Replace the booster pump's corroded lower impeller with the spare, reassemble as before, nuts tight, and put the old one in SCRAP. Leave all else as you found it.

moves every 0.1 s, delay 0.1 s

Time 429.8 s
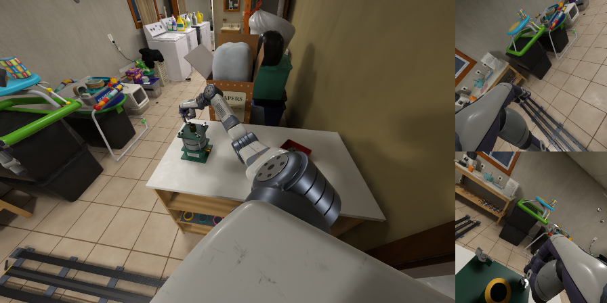C546 R440614423465594499409467524000t521544580i518543622m506544574r490540566l477539559e516598351 L376562307500600500585500447096t515512623i521394624m504394625r487393622l472396602e384545217 E442546

R497491479i499503502
R496498471i499504502
R495501468
R496505473
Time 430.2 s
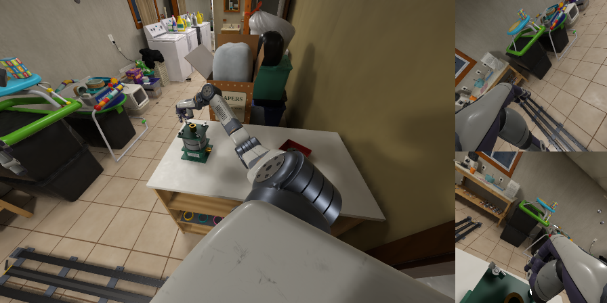C546 R439611413465594499409467524000t521544580i517548624m506544574r490540566l477539559e519602349 L376562307500600500585500447096t515512623i521394624m504394625r487393622l472396602e385545217 E442546

R498509482
R499514491
R501516498
R509512501
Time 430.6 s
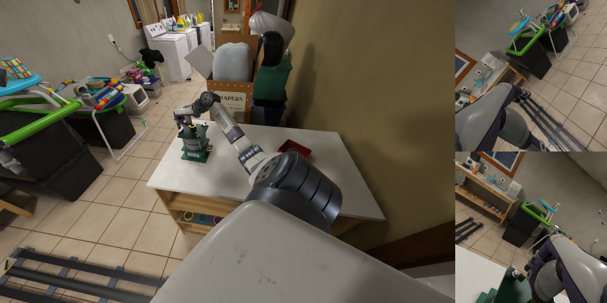C546 R438615407465594499409467523000t521544580i517548625m506544574r490540566l477539559e523608345 L376562307500600500585500447096t515512623i521394624m504394625r487393622l472396602e385545218 E442546

R517505500
R518500492e514507493
R513499483e513510489
R503500477i501497499e508511489
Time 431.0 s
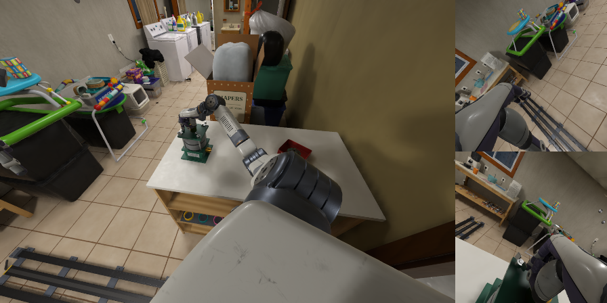C546 R444617404465594499409466524000t521544580i517551625m506544574r490540566l477539559e527610342 L376562307500600500585500447096t515512623i521394624m504394625r487393622l472396602e385545217 E442546

R492500478i501496499
R482500485i501496499
R477500494i500498499
R479500507i499502501
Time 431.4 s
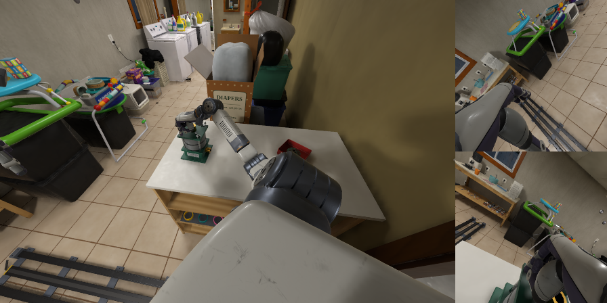C546 R440617398465594499409467524000t521544580i518544623m506544574r490540566l477539559e527613339 L376562307500600500585500447096t515512623i521394624m504394625r487393622l472396602e384545217 E442546

R485500517i500501500
R496500523
R507501523i500502501
R517500516i499503501
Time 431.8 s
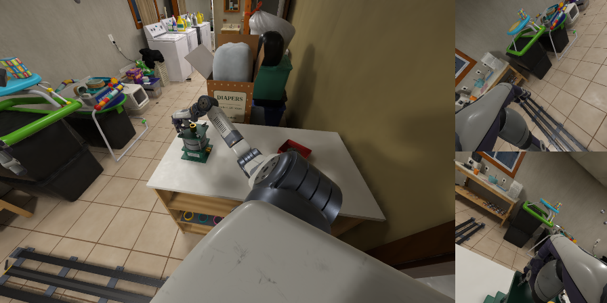C546 R436617404465594498409467523000t521543581i518544623m506544574r490540566l477539559e522610342 L376562307500600500585500447096t515512623i521394624m504394625r487393622l472396602e385545218 E442546

R522500506i499503501
R521500494i499504501
R516500484
R505500478i499502501
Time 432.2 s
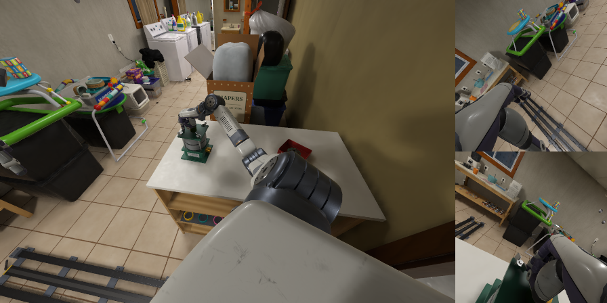C546 R443617405465594499409466524000t521544580i517549625m506544574r490540566l477539559e526610342 L376562307500600500585500447096t515512623i521394624m504394625r487393622l472396602e385545217 E442546

R494500478i499502501
R484500484i499500500
R478501491
R477500504i499502500
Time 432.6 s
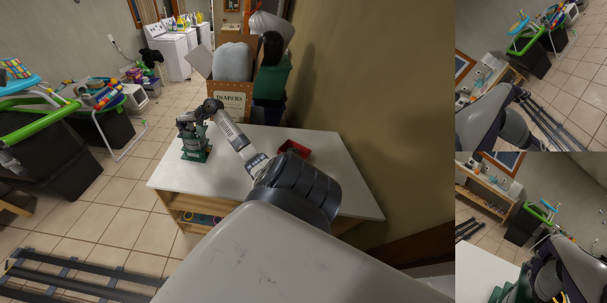C546 R440617398465594499409467524000t521544580i517547624m506544574r490540566l477539559e528613339 L375562307500600500585500447096t515512623i521394624m504394625r487393622l472396602e384545217 E442546

R482500515i499504501
R494501522
R506501524i499506502
R516500518i499506502
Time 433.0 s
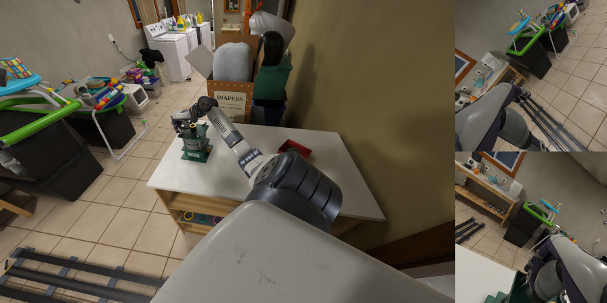C546 R436617404466594498409467523000t521544580i517548624m506544574r490540566l477539559e523610342 L376562307500600500585500447096t515512623i521394624m504394625r487393622l472396602e385545218 E442546

R521500508i499505502
R521500495
R515500484i501495499
R505500478i501494498
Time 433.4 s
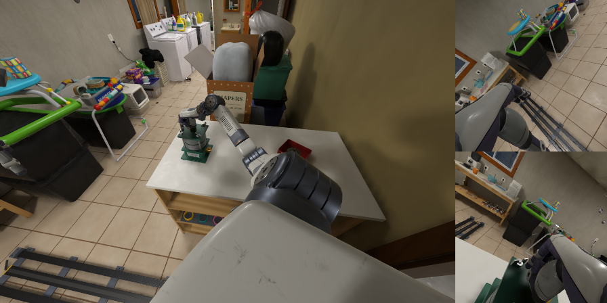C546 R443617405465594499409466524000t521544580i516553626m506544574r490540566l477539559e526609343 L376562307500600500585500447096t515512623i521394624m504394625r487393622l472396602e384545217 E442546

R495501477e502510489
R485501484
R479501492i500502501
R478500503
